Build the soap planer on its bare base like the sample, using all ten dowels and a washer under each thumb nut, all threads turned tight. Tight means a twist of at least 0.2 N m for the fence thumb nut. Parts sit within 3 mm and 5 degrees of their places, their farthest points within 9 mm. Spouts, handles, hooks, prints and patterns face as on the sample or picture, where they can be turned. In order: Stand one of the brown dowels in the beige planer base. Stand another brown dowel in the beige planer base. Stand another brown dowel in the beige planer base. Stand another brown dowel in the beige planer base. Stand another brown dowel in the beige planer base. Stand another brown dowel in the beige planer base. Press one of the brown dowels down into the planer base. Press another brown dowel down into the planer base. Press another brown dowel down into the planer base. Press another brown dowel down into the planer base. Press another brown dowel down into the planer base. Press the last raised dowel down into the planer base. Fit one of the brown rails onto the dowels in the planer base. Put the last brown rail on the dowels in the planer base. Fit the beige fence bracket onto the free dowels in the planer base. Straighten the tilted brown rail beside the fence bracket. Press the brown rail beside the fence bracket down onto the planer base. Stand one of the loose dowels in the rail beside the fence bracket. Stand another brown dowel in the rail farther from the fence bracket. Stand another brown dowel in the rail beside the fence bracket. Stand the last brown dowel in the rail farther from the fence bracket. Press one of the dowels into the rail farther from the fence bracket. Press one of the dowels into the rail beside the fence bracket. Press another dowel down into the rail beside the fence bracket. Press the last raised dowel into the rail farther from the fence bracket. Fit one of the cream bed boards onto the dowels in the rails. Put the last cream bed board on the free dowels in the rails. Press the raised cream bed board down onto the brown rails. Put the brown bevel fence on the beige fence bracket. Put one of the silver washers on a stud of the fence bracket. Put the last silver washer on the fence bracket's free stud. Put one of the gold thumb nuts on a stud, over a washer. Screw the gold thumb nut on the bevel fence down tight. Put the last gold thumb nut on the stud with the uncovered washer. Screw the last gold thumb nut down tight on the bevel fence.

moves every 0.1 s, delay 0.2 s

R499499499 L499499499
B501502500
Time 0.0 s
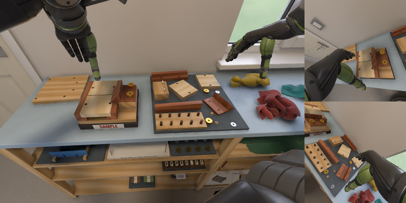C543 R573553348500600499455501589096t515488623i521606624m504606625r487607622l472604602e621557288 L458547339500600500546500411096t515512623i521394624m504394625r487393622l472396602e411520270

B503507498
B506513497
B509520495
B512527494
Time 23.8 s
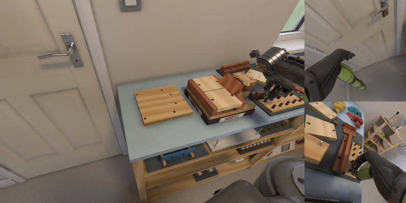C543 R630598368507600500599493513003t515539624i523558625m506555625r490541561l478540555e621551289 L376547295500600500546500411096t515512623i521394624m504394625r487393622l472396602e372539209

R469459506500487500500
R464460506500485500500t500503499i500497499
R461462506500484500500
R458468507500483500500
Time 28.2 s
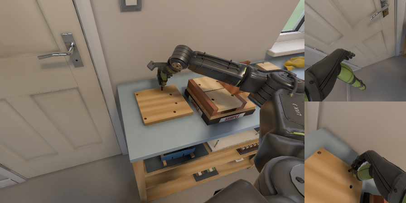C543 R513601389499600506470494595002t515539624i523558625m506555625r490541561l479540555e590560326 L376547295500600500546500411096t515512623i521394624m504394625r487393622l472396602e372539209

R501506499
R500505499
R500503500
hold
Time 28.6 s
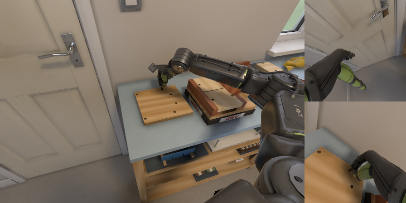C543 R514603389497600507470493595002t515539624i523558625m506555625r490541561l479540555e590561325 L376547295500600500546500411096t515512623i521394624m504394625r487393622l472396602e372539209

hold
Rt500502500i500498500
Rt500501500i500499500
Rt500499500i500501500m500501500
Rt500497500i500503500m500504500
Rt500495500i500505500m500506500
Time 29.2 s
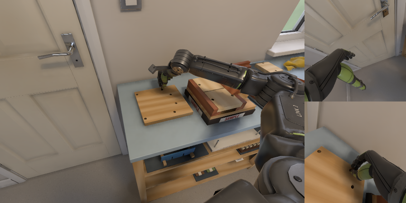C543 R514603389497600507470493595003t515539624i524558625m506555625r490541561l479540555e590561325 L376547295500600500546500411096t515512623i521394624m504394625r487393622l472396602e372539209

Rt500493500i500507500m500508500r500500502l500500502
Rt500494500i500502500
Rl500500503
Ri500499500r500500502
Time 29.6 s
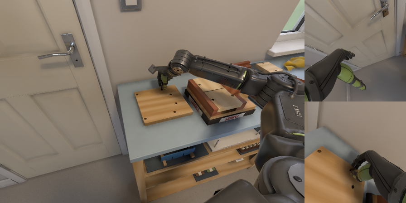C543 R514604389497600507470493595015t515533624i524564625m506562625r490541562l479540556e590561325 L376547295500600500546500411096t515512623i521394624m504394625r487393622l472396602e372539209

Rl500500502
Rr500500502
hold
Rr500499501l500499501
Rr500499501
Rl501499501e500507499
Re498515499
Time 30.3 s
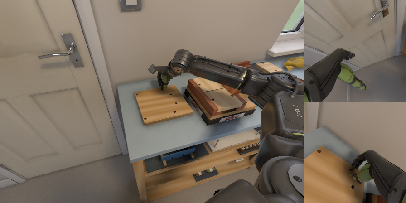C543 R514604389497600507470493595018t515530624i524563625m506564625r490541565l478539559e590561325 L376547295500600500546500411096t515512623i521394624m504394625r487393622l472396602e372539209

Re497521498
Re495524498
Re494523498
Re493523498
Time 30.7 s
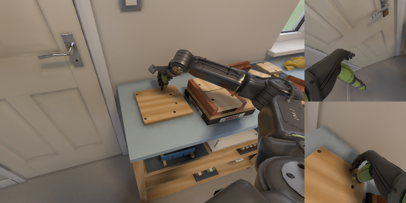C543 R514604389497600507470493595018t515530624i524563625m506564625r490540566l479539560e589569324 L376547295500600500546500411096t515512623i521394624m504394625r487393622l472396602e372539209

Re491523498
Re489525497
Re487526496
R500499499e485526496
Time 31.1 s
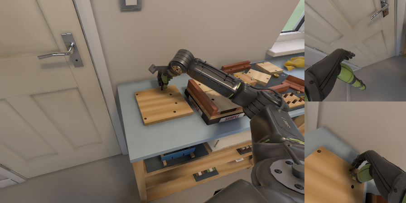C543 R514604389497600507470493595018t515530624i524563625m506564625r490540566l479539560e585579323 L376547295500600500546500411096t515512623i521394624m504394625r487393622l472396602e372539209

Re483526496
Re480526496
Re478526495
Re475525494
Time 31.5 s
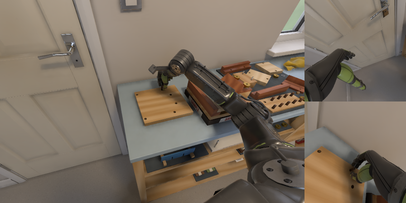C543 R514604389497600507470493595018t515530624i524563625m506564625r490540566l479539560e578591322 L376547295500600500546500411096t515512623i521394624m504394625r487393622l472396602e372539209

R501500499500500500500
R502497501
hold
hold
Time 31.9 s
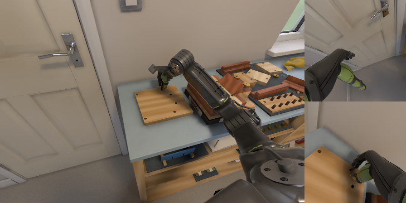C543 R514603389496600507471492595018t515530624i524563625m506564625r490540566l479539560e576593321 L376547295500600500546500411096t515512623i521394624m504394625r487393622l472396602e372539209

hold
hold
R501496499e499498500 L501496499e500497500
R501489500e499491500 L501488499e500489500
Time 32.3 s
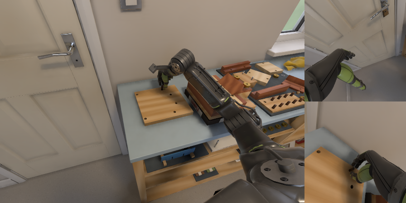C543 R514603389496600507471492595018t515530624i524563625m506564625r490540566l479539560e576592321 L376547295500600500546500411096t515512623i521394624m504394625r487393622l472396602e372539209

R500480500e499483501 L501480499e500482501
R500475499e499479501 L501476499e500479502
R500477499e499479501 L500477499e500479502
R501481499e500481500 L500481500e500481500
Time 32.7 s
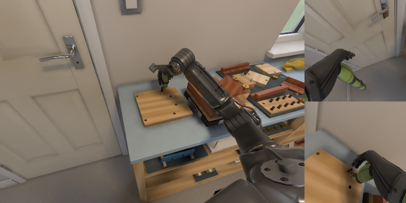C543 R514602389496600507471492595018t515530624i524563625m506564625r490540566l479539560e576591321 L376546294500600500546500411096t515512623i521394624m504394625r487393622l472396602e372537210

R501488499e501486498 L501488500e500485498
L501495499e499495498
hold
hold
